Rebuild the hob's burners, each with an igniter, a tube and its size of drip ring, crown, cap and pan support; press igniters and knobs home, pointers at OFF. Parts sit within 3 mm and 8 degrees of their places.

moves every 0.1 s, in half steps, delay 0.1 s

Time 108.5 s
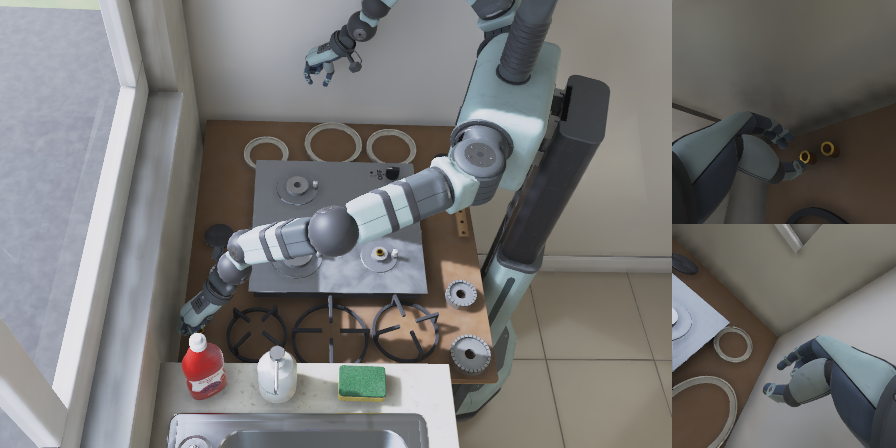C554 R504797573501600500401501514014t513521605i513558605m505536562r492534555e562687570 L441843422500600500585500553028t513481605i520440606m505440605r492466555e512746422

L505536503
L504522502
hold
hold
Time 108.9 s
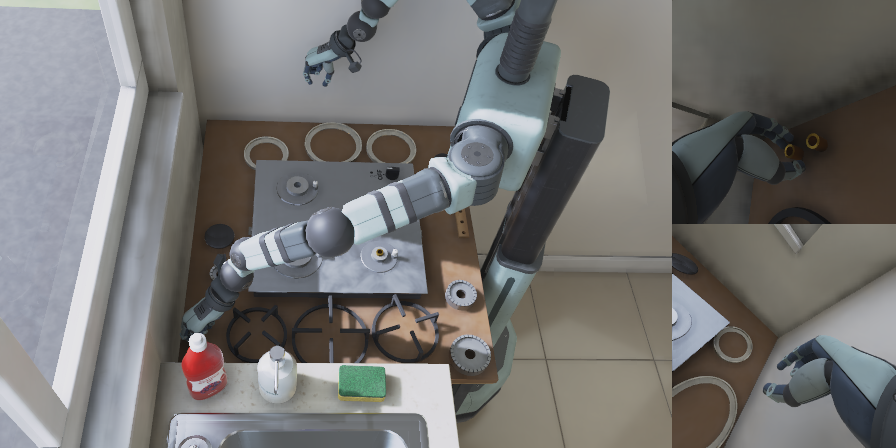C554 R504797573501600500401501514014t513521605i513558605m505536562r492534555e562687570 L441849423500600500585500553028t513481605i520440606m505440605r492466555e511751425

hold
Lt500496500i500505500m500503500
Lt500494500i500506500m500505500
Li500506500
Lt500495500i500507500m500505500
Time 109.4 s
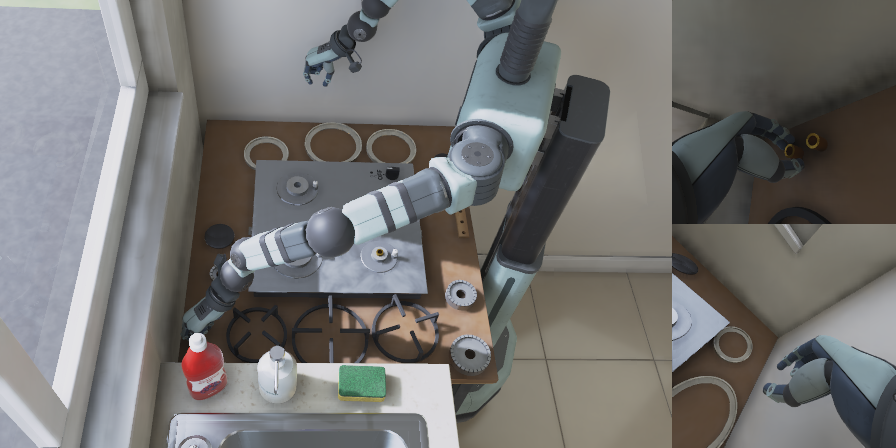C554 R504797573501600500401501514014t513521605i513558605m505536562r492534555e562687570 L442849423500600500585500553020t513477605i520444606m505443605r492466555e511751425

Lt500496500m500505500
Lt499500500i499502500m500501500
Lt500494498i499504498m500502499
Lt501489496i499506498m500504498r500500497
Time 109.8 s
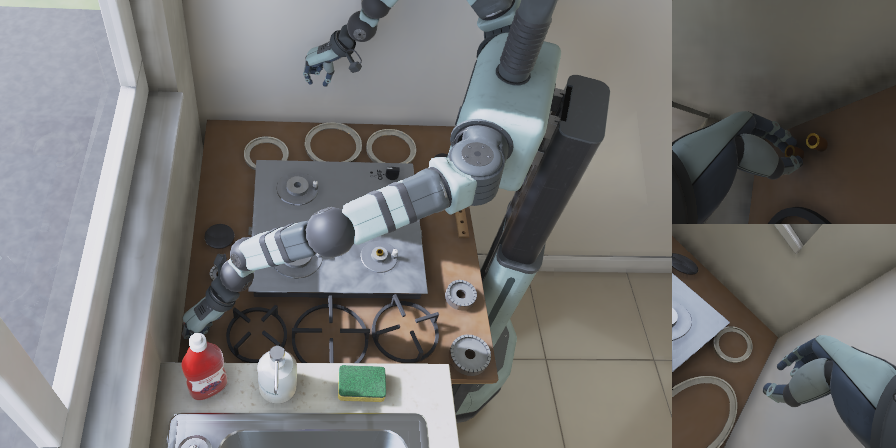C554 R504797573501600500401501514014t513521605i513558605m505536562r492534555e562687570 L442849423500600500585500553014t513474605i520449606m505447605r492466555e511751425

hold
Lt501489496i499506498m500505498
Lt501489497m500506498r500500498
Lt501488496i498507497m499507497r500500498
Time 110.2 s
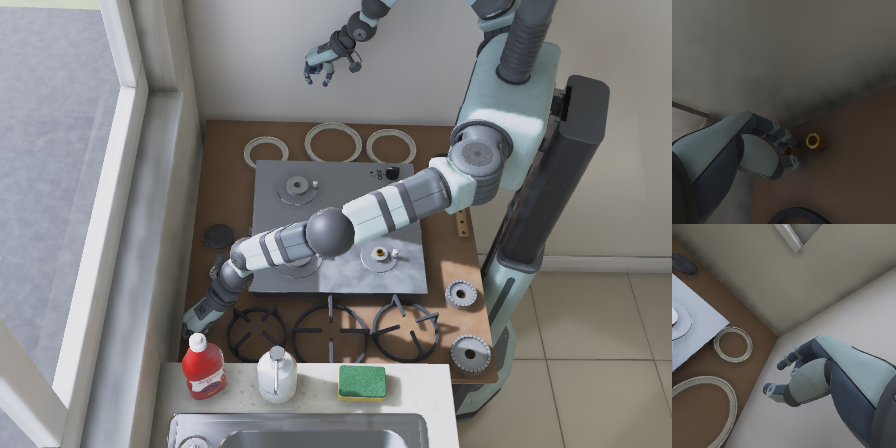C554 R504797573501600500401501514014t513521605i513558605m505536562r492534555e562687570 L442849423500600500585500553010t513472604i520450605m505447605r492466553e511751425

Li499506498r500500498
Lt502487496r500500498
hold
L503490500m500507497r500500498
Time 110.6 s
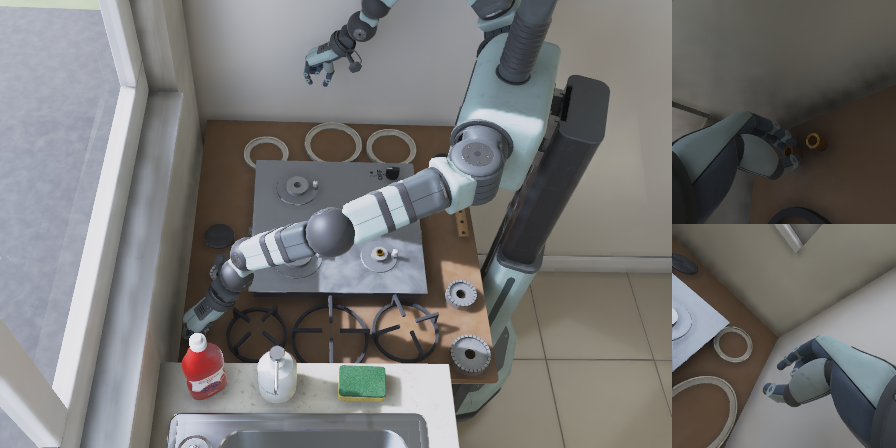C554 R504797573501600500401501514014t513521605i513558605m505536562r492534555e562687570 L442849423500600500585500553009t513471604i520451605m505448605r492466550e511751425

L503480500i498506498r500499498
L504462502500502500500t500487495i498507498
L504444505500504500500t500486495m500508497r500499498
L513432521500510500500
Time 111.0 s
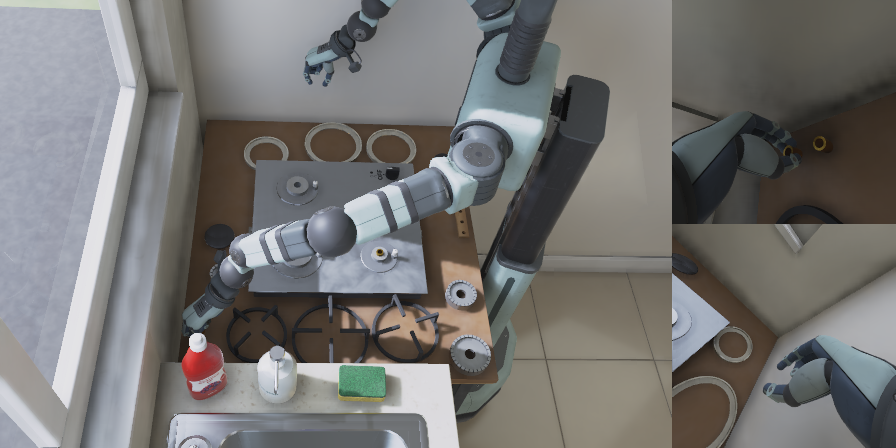C554 R504797573501600500401501514014t513521605i513558605m505536562r492534555e562687570 L442844423500600500585500552009t513471604i520451605m505448605r492465548e512748423

L529426549500522500500i499507497r500499499
L545436580500530500500t501485495
L554464604500536500500t501484494m500509496e507474489
L560486614500542500500e500488500
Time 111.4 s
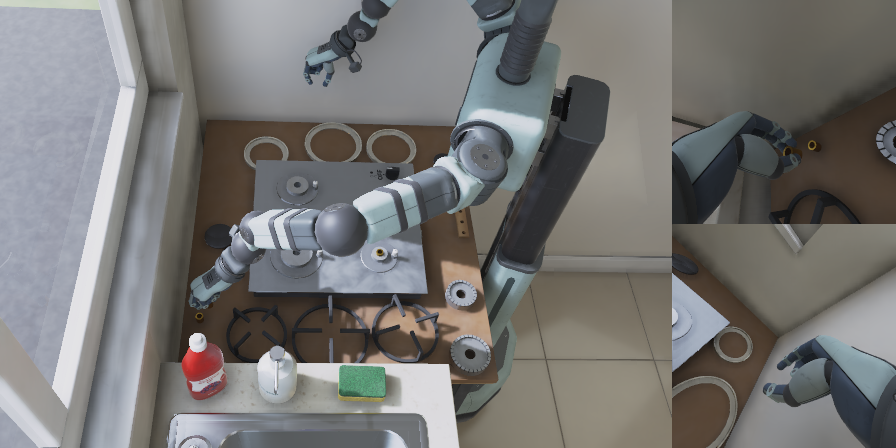C554 R504797573501600500401501514014t513521605i513558605m505536562r492534555e562687570 L448831435500600500593500537009t513471604i520452605m505448605r492464547e515737416

L561492618500546500500m500510496e495490510
L560492617500548500500e491488518
L561492618502550499500e490490522
L562494616502550499500e485496529
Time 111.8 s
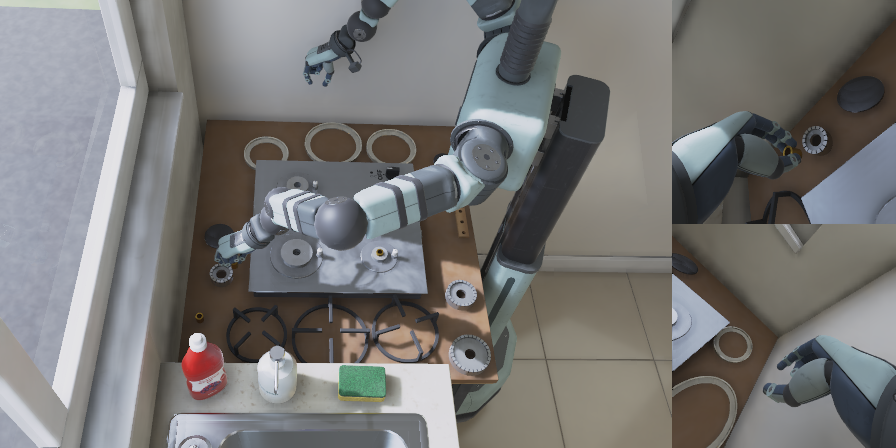C554 R504797573501600500401501514014t513521605i513558605m505536562r492534555e562687570 L460829460500600499600500503008t513471604i520452605m505448605r492464547e515734417

L563492617500550500500
L562494616500550500500
L561492618500550500500
L563494617502546499500
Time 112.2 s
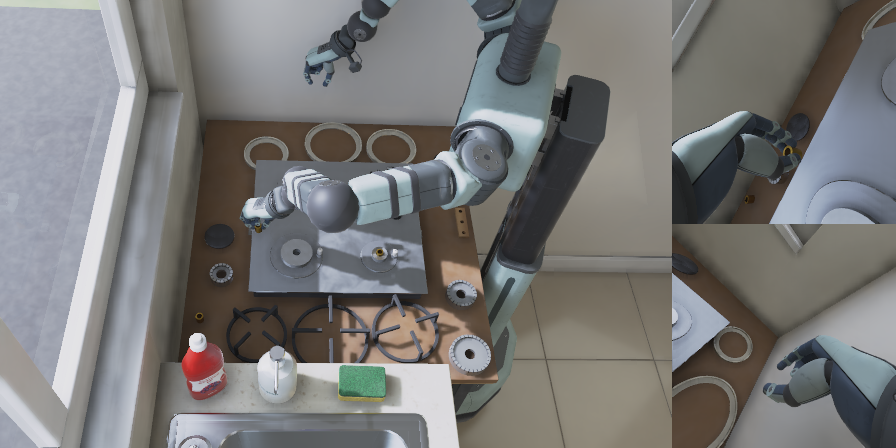C554 R504797573501600500401501514014t513521605i513558605m505536562r492534555e562687569 L473828485499600499594500467008t513471604i520452605m505448605r492464547e511732425

L562494616502542499500e479504565
L560494614502538499500
L557494607500534500500
L551498593500526500500
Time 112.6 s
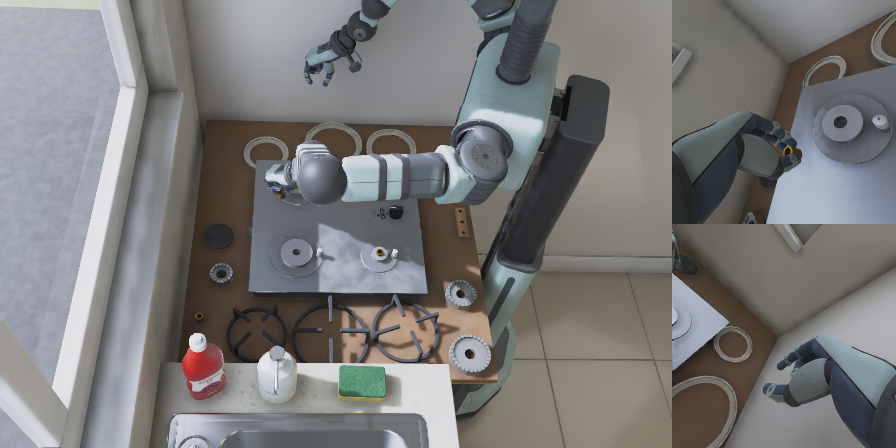C554 R504797573501600500401501514014t513521605i513558605m505536562r492534555e562687569 L485827510500600500580500440008t513471604i520452605m505448605r492464547e506732439

L537504568501516502500
L524510540
L510512515502502499500
L504510502
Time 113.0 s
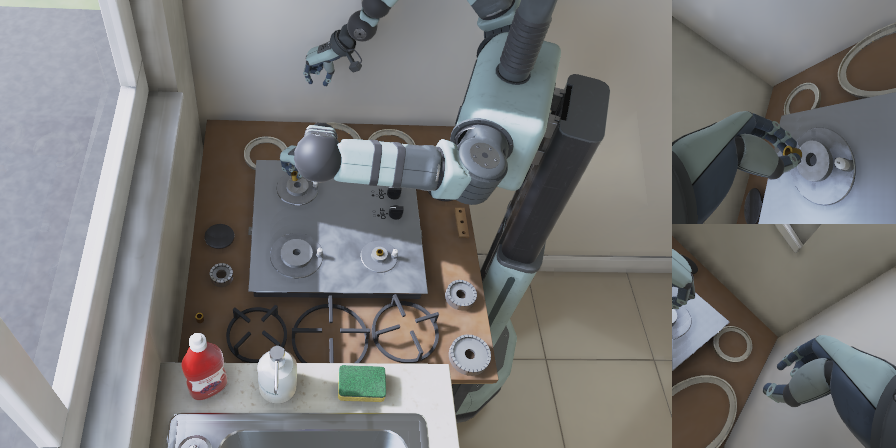C554 R504797574501600500401501514014t513521605i513558605m505536562r492534555e562687569 L492829523500600500573500432008t513471604i520452605m505448605r492464547e504733453

L502504499
L502502499
hold
Lt500484494m500511495
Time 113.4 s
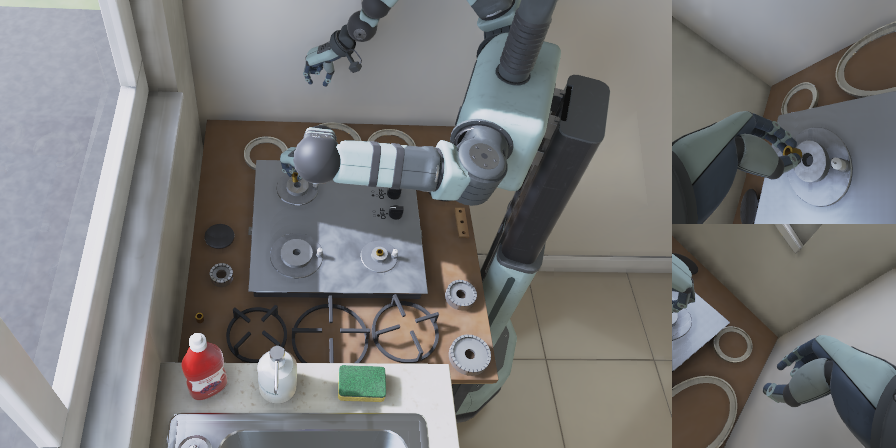C554 R504797573501600500401501514014t513521605i513558605m505536562r492534555e562687569 L492830523500600500573500432008t513471604i520452605m505448605r492464547e504734453

hold
hold
hold
hold
L500500497
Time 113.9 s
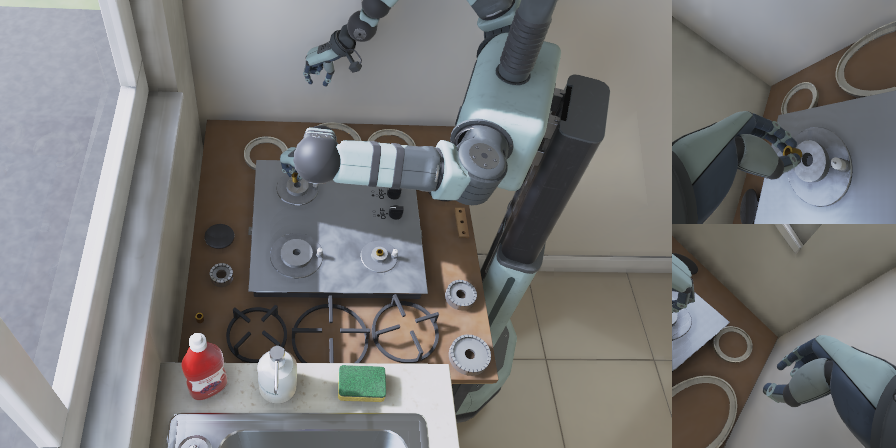C554 R504797573501600500401501514014t513521605i513558605m505536562r492534555e562687569 L492830523500600500573500432008t513471604i520452604m505448605r492464547e504734453

hold
hold
hold
L507504499498500488500
L510510497495500475500e500506494
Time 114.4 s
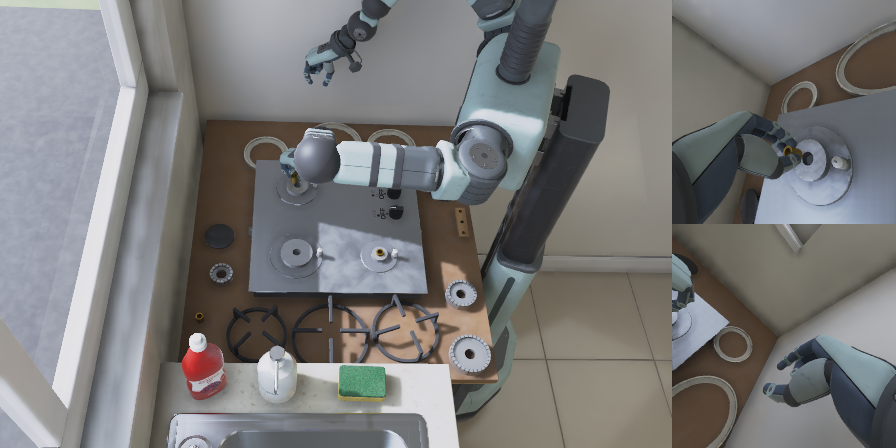C554 R504797573501600500401501514014t513521605i513558605m505536562r492534555e562687569 L492830522500600500573500432008t513471604i520452604m505448605r492464547e504734453

L509510498496500477500
L506508498498500486500
Lt500484494i499505498m500511494
L502500499
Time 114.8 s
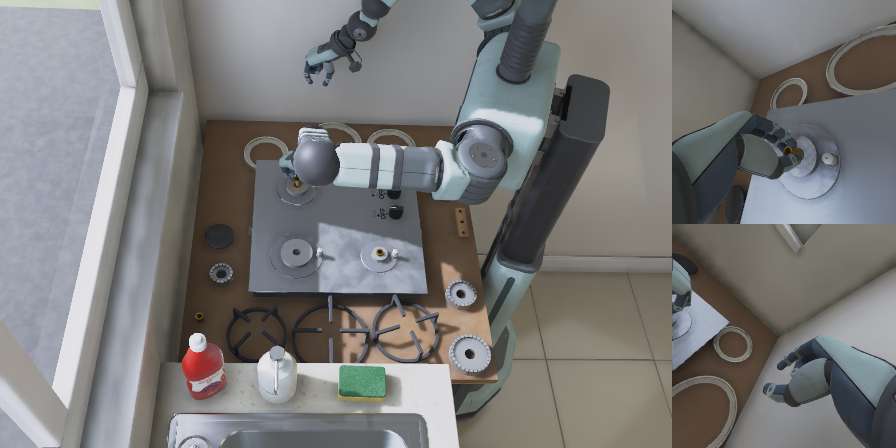C554 R504797573501600500401501514014t513521605i513558605m505536562r492534555e562687570 L494832522515599498572488432008t513471604i520452604m505448605r492464547e504736452

hold
hold
hold
L503502500
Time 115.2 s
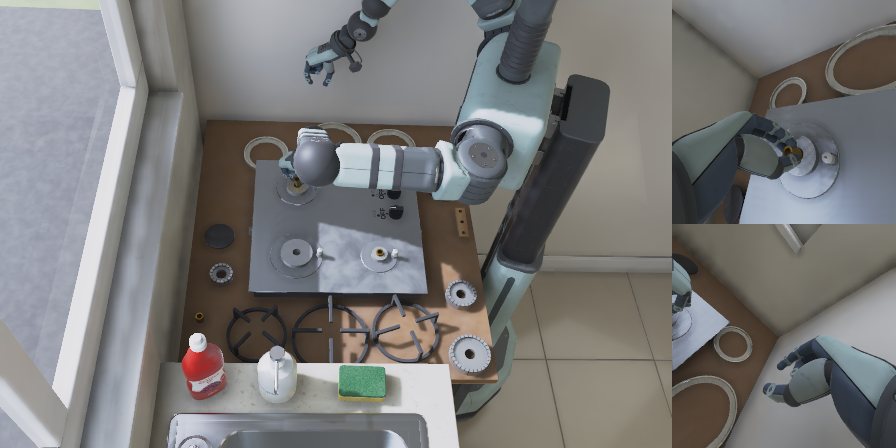C554 R504797573501600500401501514014t513521605i513558605m505536562r492534555e562687570 L493833522515599498572488432008t512471604i520452604m505448604r492464547e504736452

L501504502
L501504502
L500504500
L500504500
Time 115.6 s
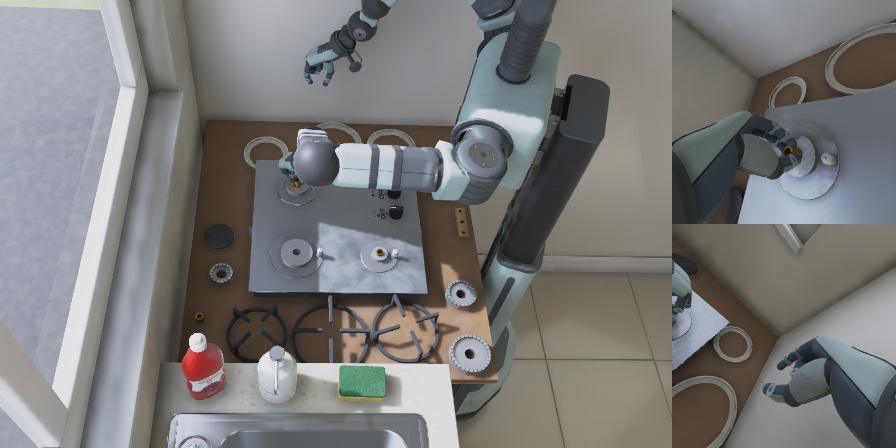C554 R504797573501600500401501514014t513521605i513558605m505536562r492534555e562687570 L493834522515599498572488432008t512471604i520452604m505448604r492464547e504736453

L498502501
L500502500498500504500
L502502499499500508500
L506502500502500514500
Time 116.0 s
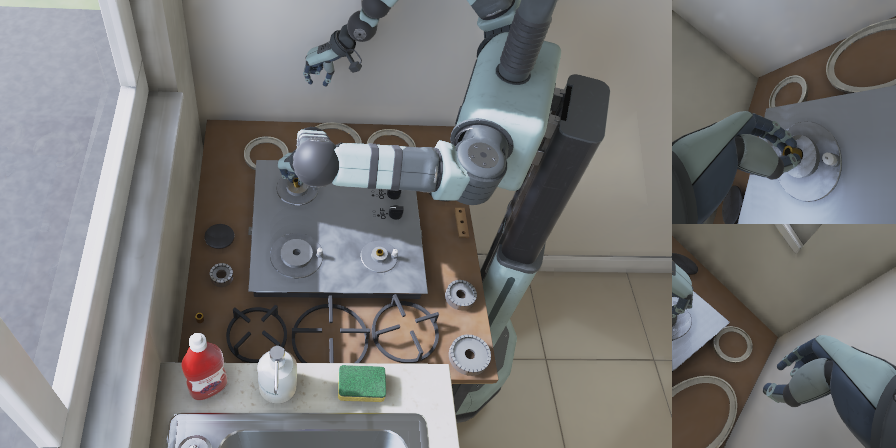C554 R504797573501600500401501514014t513521605i513558605m505536562r492534555e562687570 L493834522513599497572489432008t512471604i520452604m505448604r492464547e504737453

L507502499503500519500
L509502498503500521500
L510504499501500520500
L507502499500500513500
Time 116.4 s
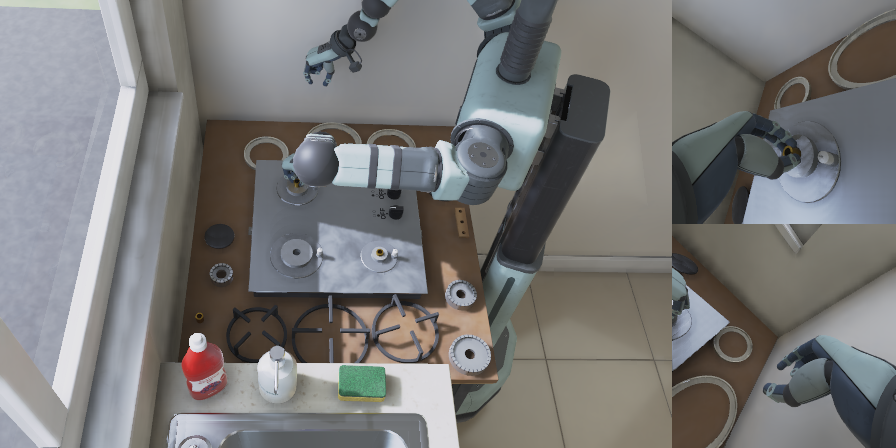C554 R504797573501600500401501514014t513521605i513558605m505536562r492534555e562687570 L493835522500600499573500432008t512471604i520452604m505448604r492464547e504738454

hold
hold
hold
Rt500497501i500504501m500500504
Rt499487502i500515502m500502518
